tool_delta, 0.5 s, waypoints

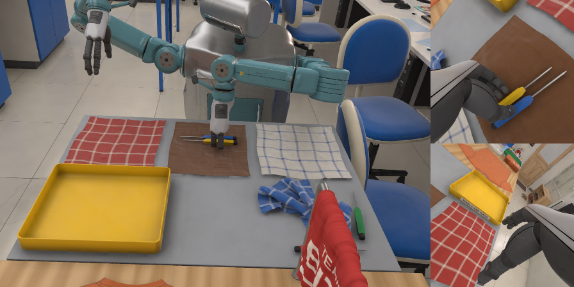R -298 453 1052, 0 100 0, -13 0 -99, 96, tips 15 -12 123, 21 106 124, 4 106 125. L 35 659 1001, 0 91 42, -1 -42 91, 26, tips 15 -26 124, 21 -68 126, 4 -68 126. Base. Camera 685, 3 56 83, 100 -5 0

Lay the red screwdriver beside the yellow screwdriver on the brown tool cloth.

L501501497500500500501t500500500i500500500m500500500 B500500500
